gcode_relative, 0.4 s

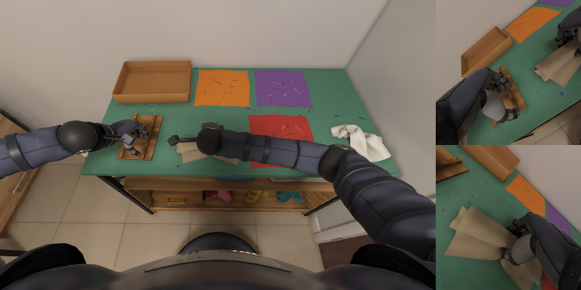R 495 37 809, 4 0 -100, 100 2 4, 25, tips 15 27 123, 21 67 125, 4 68 125, -12 67 121, -27 66 109. L 452 255 872, 0 -12 -99, -99 13 -1, 50, tips 15 -14 125, 21 -79 126, 4 -79 125, -12 -80 122, -28 -82 109. Base. Head 0 58. Camera 119 0 1404, 53 0 -85, 0 -100 0

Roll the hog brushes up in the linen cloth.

T1 G91 G1 X1.9 Y-0.4 Z11.4 A0.0 B-5.2 C0.0 S13.4
T1 M100 (thumb) -0.1 7.6 -0.8
T1 M100 (index) 0.0 -3.7 -1.0
T1 M100 (middle) 0.0 -3.6 0.3
T1 M100 (little) -0.1 -2.7 0.0
T2 G91 G1 X0.0 Y0.0 Z0.0 A0.0 B0.0 C0.0 S49.9
